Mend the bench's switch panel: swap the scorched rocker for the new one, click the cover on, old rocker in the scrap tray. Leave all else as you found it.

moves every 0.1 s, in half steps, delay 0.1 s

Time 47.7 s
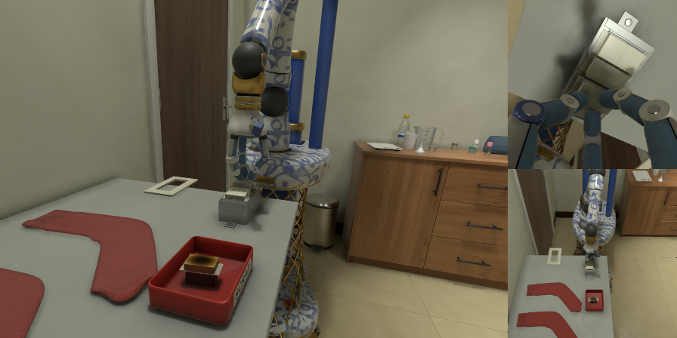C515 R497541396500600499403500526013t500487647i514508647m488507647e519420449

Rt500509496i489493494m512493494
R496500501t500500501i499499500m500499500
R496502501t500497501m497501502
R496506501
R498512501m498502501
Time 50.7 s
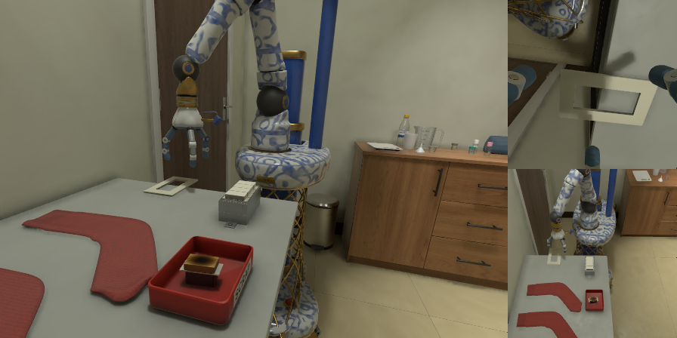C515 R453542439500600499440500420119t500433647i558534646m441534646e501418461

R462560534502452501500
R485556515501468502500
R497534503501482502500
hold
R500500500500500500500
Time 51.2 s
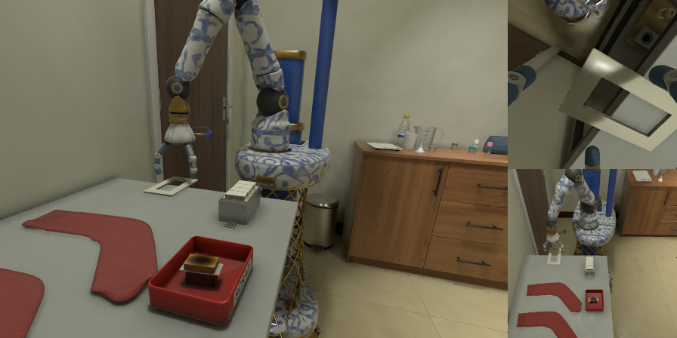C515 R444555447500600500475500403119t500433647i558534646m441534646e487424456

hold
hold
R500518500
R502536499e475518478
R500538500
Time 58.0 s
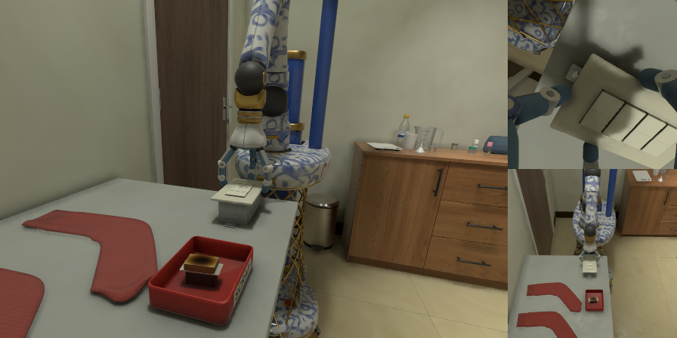C515 R498549405500600499475499403082t500468645i551527647m449527647e513420450

Ri474492497
Rt500505499i481493499m519493499
Rt500502499i493498500m507498500
R500498500t500499500i501500500m499500500
R500496500t500499500i501501500m499501500
R500496500t500498500i501501500m499501500
R500494500t500498500i501501500m499501500
R500490500t500492500i504503500m496503500
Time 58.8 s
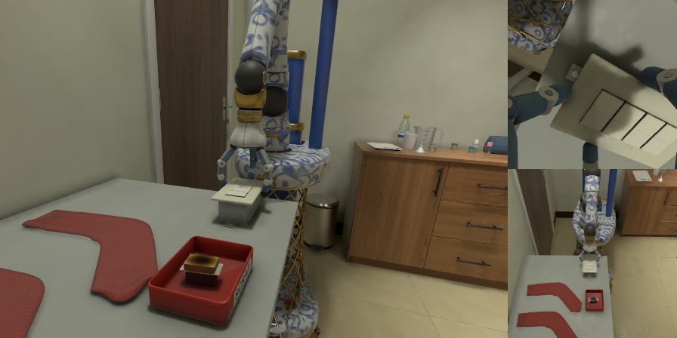C515 R498549405500600499475499403086t500467645i553528647m447528647e513420450

R500482500t500481501i510507500m490508500
R500476500t500472502i513509500m487510500
R500482500t500475501i510508500
Ri504504500m497503500
Ri499500500m502500500
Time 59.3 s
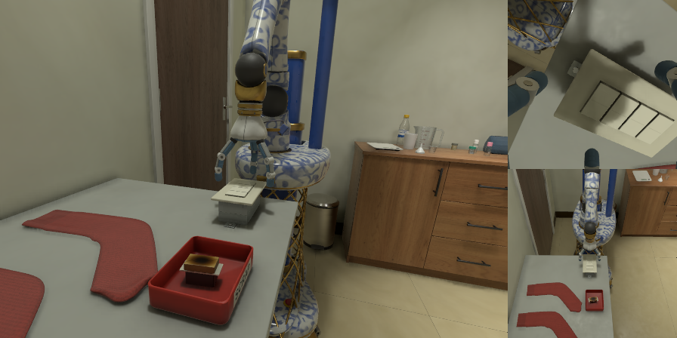C515 R498544405500600499475499403125t500440647i566537647m435537647e513418454

Ri497498500m504498500
Ri496498500m504498500
Ri496498500m504498500
R499498498499498498500t500501500i498499500m502499500
R495500489500488500500t500507500i495497500m506496500
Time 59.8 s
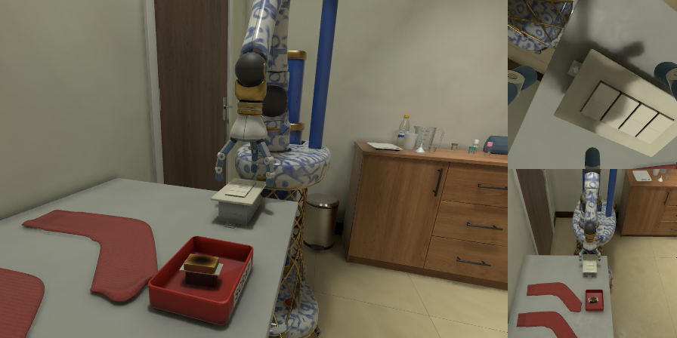C515 R498544405500600499475499403124t500434646i563536647m439536647e513418454

R491500482500476500500t500508500i491495500m510494500
R490500478500472500500t500507500i491495500
R488500479500472500500t500505500i491495500m510494500
R488500479501472502500t500504500i491495500m510494500
R488500479501472502500t500504500i491495500m509495500
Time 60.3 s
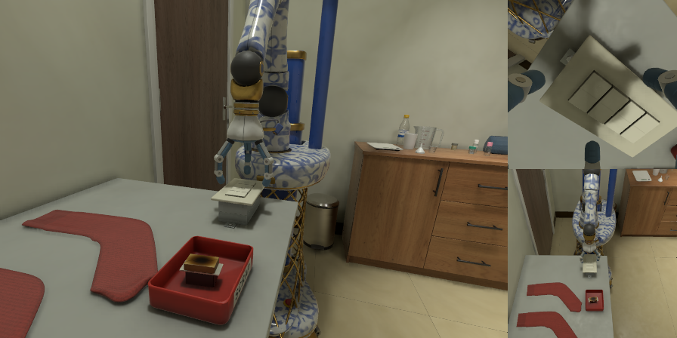C515 R496544401501600499494499400102t500442646i553530647m449529647e512419451

R490500478501472502500t500505500i491495500m504498500
R488500479500472500500t500507500i496498500m503498500
R490500478500472500500t500506500i496498500
R491502482500476500500t500499500i496497499m506496499
R495510491500486500500t500500501i500500499m501500500
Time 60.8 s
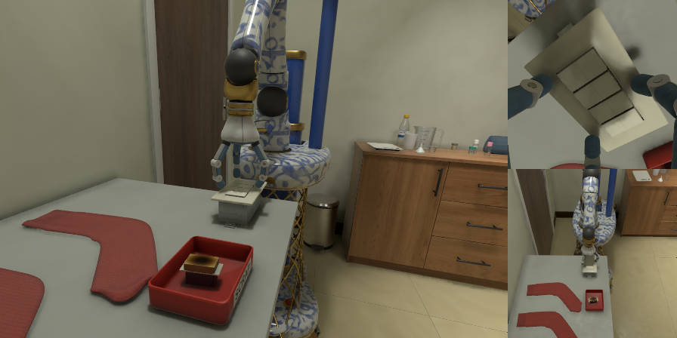C515 R493544395500600500520500402083t500450646i543525647m458524647e510421447

R497514497t500504500i496498500m504498500
R500516500t500503500i501501500m498501500
R500516500
R501520502
R501526502
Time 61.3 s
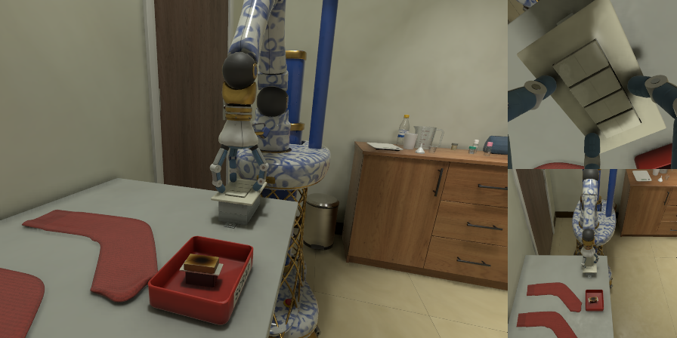C515 R492546393500600499526499403077t500452647i541523646m460523646e508422444

Rm498502501
Ri501501502
Rm497502502
hold
R501514502t500496501i505503502m493504502
R501490504t500489501i511507502m487508502
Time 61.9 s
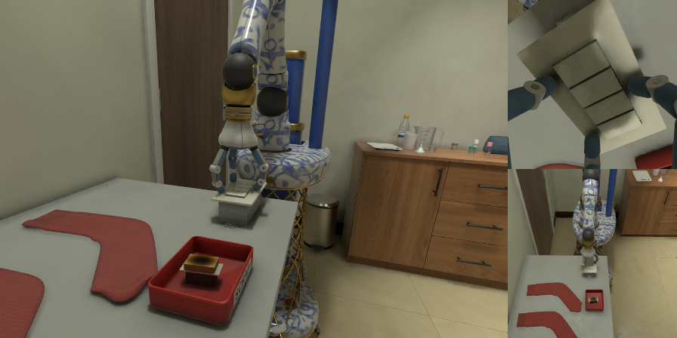C515 R492547393500600500526500403078t500452646i541523646m460523645e508423444

R505458511t500481500i518511501m480512500
R510424528t500481499i518510499m480511499
R513412546t500483500i515508499m486508499
R512430549t500485500i513507499m488507500
R512454540t500488501i511506500m491505500
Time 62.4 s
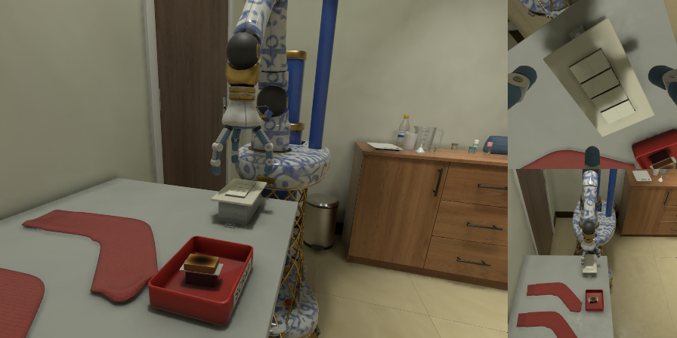C515 R494534399500600499526499403124t500431646i560535647m438536647e512418458

R506480521t500491500
R502494506t500496500
R500500500
hold
hold
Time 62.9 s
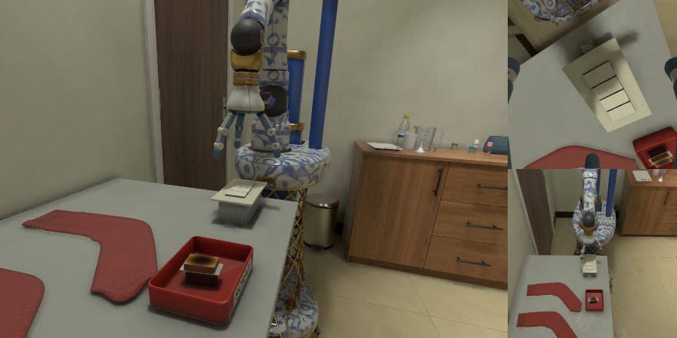C515 R495528404500600500526500403142t500417647i571541647m429541647e514416466

hold
hold
hold
hold
hold
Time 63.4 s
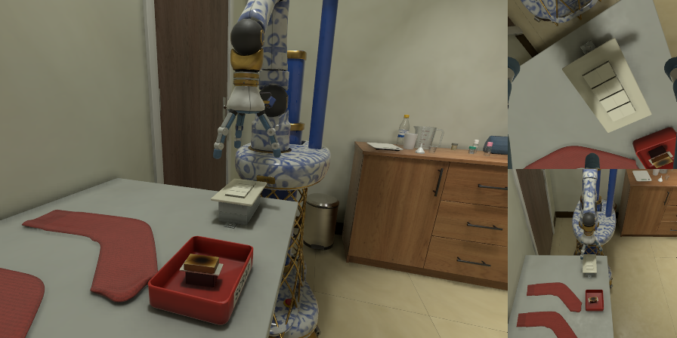C515 R495528404500600500526500403142t500418647i571541647m429541647e514416466

hold
hold
hold
hold
hold
